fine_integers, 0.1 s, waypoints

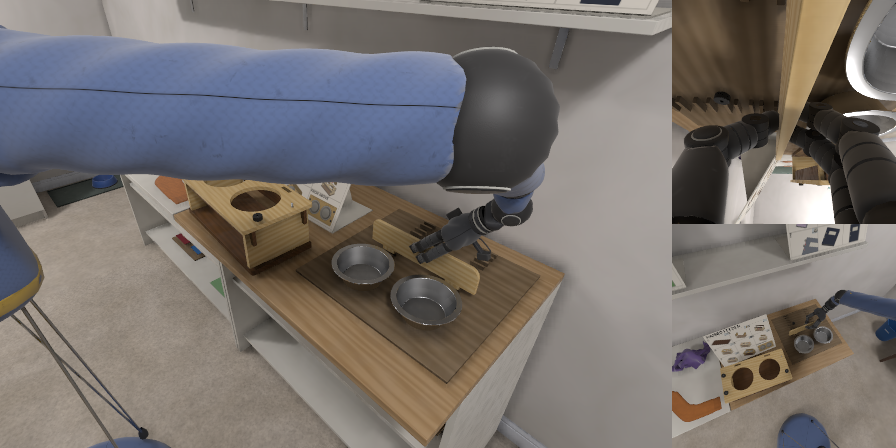R 820 -529 87, 8 66 -74, -99 16 3, 4, tips 0 -14 175, 15 12 178, -15 12 177. Base. Camera 55 -794 685, 68 48 -56, 57 -82 0
81958,-52948,8727,-16301,19294,6563,378,0,-1408,17542,1517,1228,17761,-1517,1212,17744,0,0,0

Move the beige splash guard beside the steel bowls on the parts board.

81932,-52886,8046,-16232,19211,6623,0,0,774,16425,1517,-543,16992,-1517,-567,16975,3,-1,4
